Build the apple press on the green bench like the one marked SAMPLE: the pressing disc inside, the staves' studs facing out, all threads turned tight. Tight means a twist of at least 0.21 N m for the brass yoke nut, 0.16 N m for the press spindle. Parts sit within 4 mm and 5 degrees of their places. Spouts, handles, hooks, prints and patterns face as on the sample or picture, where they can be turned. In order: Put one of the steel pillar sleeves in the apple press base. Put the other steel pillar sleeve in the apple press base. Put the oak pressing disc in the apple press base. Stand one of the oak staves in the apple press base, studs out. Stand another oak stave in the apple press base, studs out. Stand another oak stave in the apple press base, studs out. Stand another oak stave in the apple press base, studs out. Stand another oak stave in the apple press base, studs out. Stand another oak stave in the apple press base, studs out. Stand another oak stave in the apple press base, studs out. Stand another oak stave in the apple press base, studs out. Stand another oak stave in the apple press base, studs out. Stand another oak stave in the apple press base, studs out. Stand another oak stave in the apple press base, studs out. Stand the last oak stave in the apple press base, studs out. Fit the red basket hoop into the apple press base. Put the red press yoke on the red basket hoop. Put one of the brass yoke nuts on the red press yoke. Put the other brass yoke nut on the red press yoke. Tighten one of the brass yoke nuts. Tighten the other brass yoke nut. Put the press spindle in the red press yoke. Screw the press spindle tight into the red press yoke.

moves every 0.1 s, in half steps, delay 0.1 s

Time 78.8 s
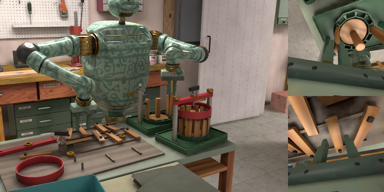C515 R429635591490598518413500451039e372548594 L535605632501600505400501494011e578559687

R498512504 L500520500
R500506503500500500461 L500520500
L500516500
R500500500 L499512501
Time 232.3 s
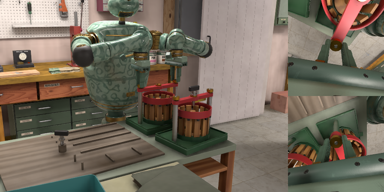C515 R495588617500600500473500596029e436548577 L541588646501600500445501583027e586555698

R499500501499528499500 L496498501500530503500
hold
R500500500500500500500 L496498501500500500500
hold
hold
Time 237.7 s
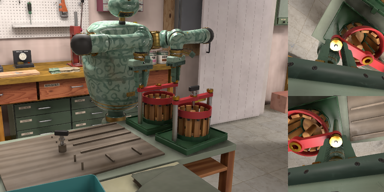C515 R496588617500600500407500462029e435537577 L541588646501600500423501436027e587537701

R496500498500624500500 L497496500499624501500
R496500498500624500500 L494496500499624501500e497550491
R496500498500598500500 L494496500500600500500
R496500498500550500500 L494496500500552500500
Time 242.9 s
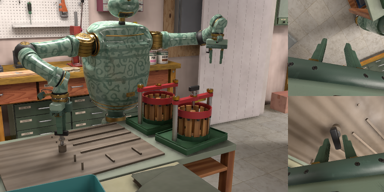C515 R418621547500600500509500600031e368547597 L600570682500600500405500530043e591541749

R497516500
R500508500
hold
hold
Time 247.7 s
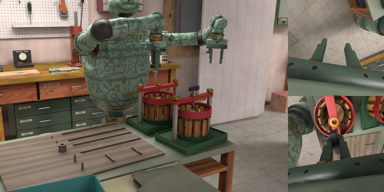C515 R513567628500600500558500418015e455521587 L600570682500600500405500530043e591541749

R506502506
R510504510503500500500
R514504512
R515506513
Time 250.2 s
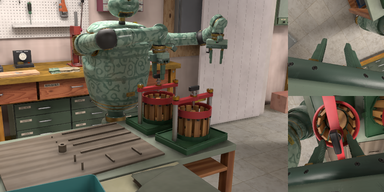C515 R517581632501600502558501418069e459529587 L600570682500600500405500530043e591541749

R463488510497502503500
R469494508499498501500
R469498513500494500500
R465500525500490500500
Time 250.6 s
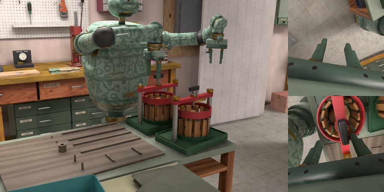C515 R510579634500600500557500418069e456528585 L600570682500600500405500530043e591541749

R469500537500488500500
R482500545501490501500
R502500545501490501500
R519500540500490500500
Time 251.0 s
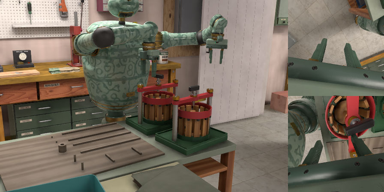C515 R506579642499600500564501423070e459528587 L600570682500600500405500530043e591541749

R532500528500488500500e538502522
R539500515500490500500e532504519
R541500497501490499500
R539502480501490499500
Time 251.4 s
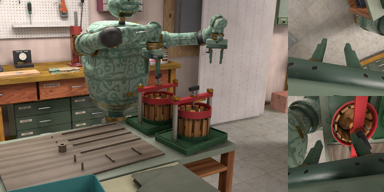C515 R513579646499600500569501428069e465528591 L600570682500600500405500530043e591541749

R528502463500490500500
R517500454499490499500
R498500452499490499500
R481500454500490500500
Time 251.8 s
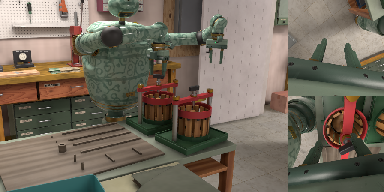C515 R517579638500600500574501433069e462527589 L600570682500600500405500530043e591541749

R466500464500490500500
R455500476500490500500
R452500493500490500500
R453500509500490500500
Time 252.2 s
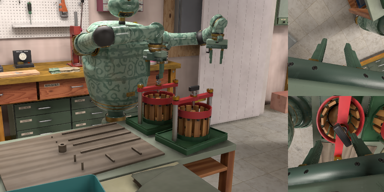C515 R510580632500600501579500439069e454527585 L600570682500600500405500530043e591541749

R460500527499490501500
R471498539499490501500
R489498544501490501500
R506500544501490501500
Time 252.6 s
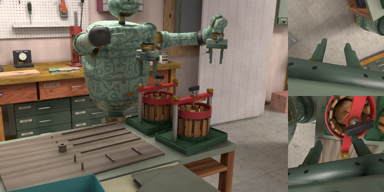C515 R503580638500600500584500445070e454527585 L600570682500600500405500530043e591541749

R522502537500490500500
R536500526500490500500
R542500510500490500500
R544500491500490500500
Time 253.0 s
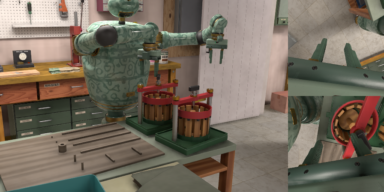C515 R508580643499600500587501450069e462526589 L600570682500600500405500530043e591541749

R536500474501490499500
R528500463501490499500
R513502452499490499500
R497502450499490499500
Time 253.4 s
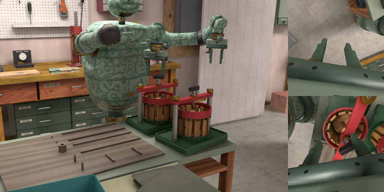C515 R515580637499600501591501458069e461526589 L600570682500600500405500530043e591541749

R479500454500490500500e461508476
R467500462500490500500e461506479
R475500480
R489498494
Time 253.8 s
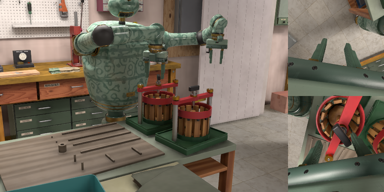C515 R511580629500600501593500464069e453526585 L600570682500600500405500530043e591541749

hold
hold
hold
hold
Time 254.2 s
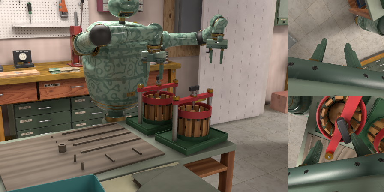C515 R511580629500600501593500464069e453526585 L600570682500600500405500530043e591541749

hold
R497498503
hold
hold
hold
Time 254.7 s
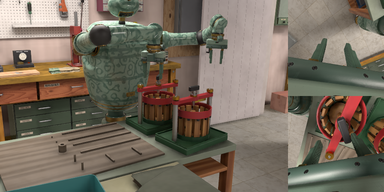C515 R511580629500600500593500464070e453526585 L600570682500600500405500530043e591541749

R479500501500496500500
R459500503500492500500
R453500514500490500500
R461498529500490500500
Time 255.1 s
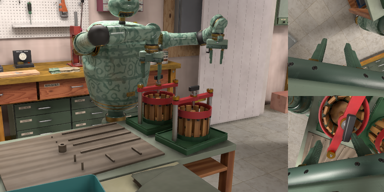C515 R506580629500600500594500467070e449526583 L600570682500600500405500530043e591541749

R478498540501490501500
R495500544501488501500
R512500541500488500500
R525500535500490500500
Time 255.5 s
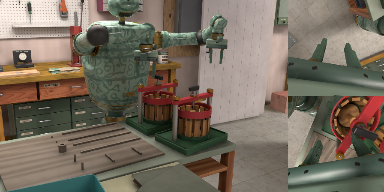C515 R502581637500600500597500474069e453526585 L600570682500600500405500530043e591541749

R538500519500490500500
R545500504500490500500
R544500486500490500500
R538502473501490499500
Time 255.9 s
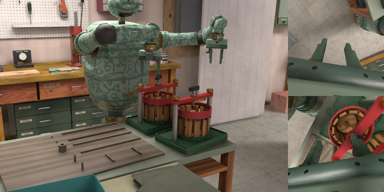C515 R510581640499600500598501481069e460525588 L600570682500600500405500530043e591541749

R525502460501488499500
R510500452500490500500
R491500450499490499500
R477500456499490499500
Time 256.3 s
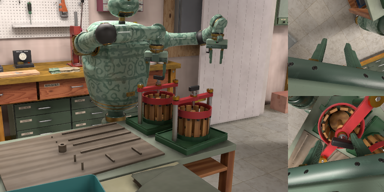C515 R514581632499600501599501489069e456525587 L600570682500600500405500530043e591541749

R463500466500490500500
R455500482500490500500
R452500502500490500500
R456500517499490501500
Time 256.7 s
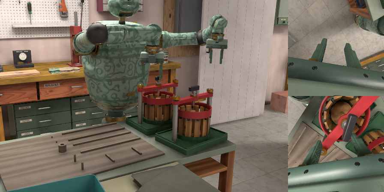C515 R506581626500600501600500497070e447524583 L600570682500600500405500530043e591541749

R467498532499490501500
R482498539500490500500
R500500544501490501500
R514500541501490501500
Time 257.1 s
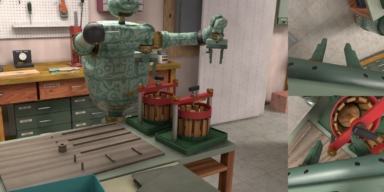C515 R502581633500600500600500504069e449524583 L600570682500600500405500530043e591541749

R530500532500490500500
R541500519500490500500
R545500501500490500500
R546500484500490500500
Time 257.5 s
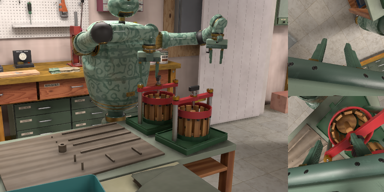C515 R509581637499600500599501511069e457523587 L600570682500600500405500530043e591541749

R535502467501490499500
R522502457500490497500e490508493
R506502451499490499500
R493500455500490500500
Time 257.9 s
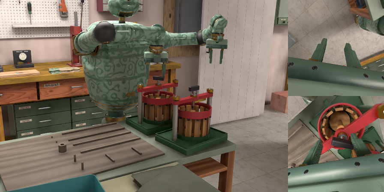C515 R514582631500600501598500518069e456524587 L600570682500600500405500530043e591541749

R491498470
R496500490
R508502512
R516502526
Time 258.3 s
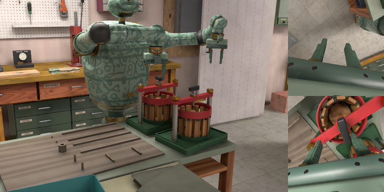C515 R514582626500600501598500521069e454524586 L600570682500600500405500530043e591541749

R520502533
R519502532
R512502519
hold
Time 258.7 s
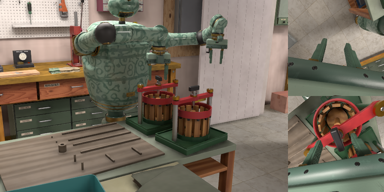C515 R518583632499600501598501521069e460524589 L600570682500600500405500530043e591541749

hold
hold
R499498501499500499460
R499498501500500500460
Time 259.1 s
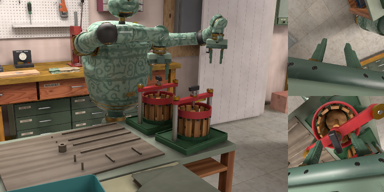C515 R518583632500600500598500521064e460524589 L600570682500600500405500530043e591541749

R499498501500500500460
R500500500500500500466
hold
hold
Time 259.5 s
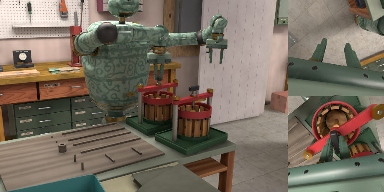C515 R518582632500600501598500521015e460524589 L600570682500600500405500530043e591541749

R499500501500524500500
R500500500500568500500
R500500500500600500500
R500500500500612500500
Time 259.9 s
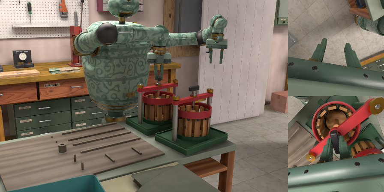C515 R518583632500600501598500480015e460526588 L600570682500600500405500530043e591541749

R499500501501612499500
R499500501501614499500e499528493
R499500501501588499500
R499500501500546500500
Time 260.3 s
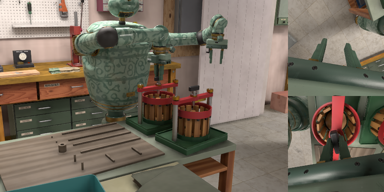C515 R518583632500600501563500422015e460530587 L600570682500600500405500530043e591541749

hold
R496500501500506500500
hold
hold
R496500501500504500518
